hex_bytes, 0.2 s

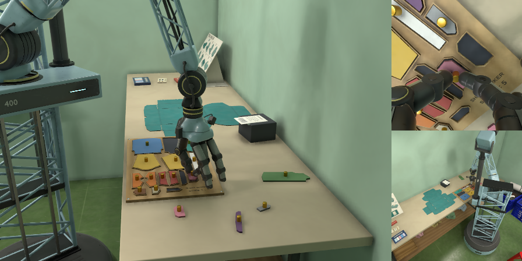R -9 548 1095, 0 100 0, 71 0 -71, 7, tips 0 -18 175, 30 95 176, 0 12 177, -30 96 176. Base. Camera 582, 0 36 93, 100 0 0

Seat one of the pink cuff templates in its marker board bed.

80180382D800800800FFF800800800800800800800800800800800800800800800
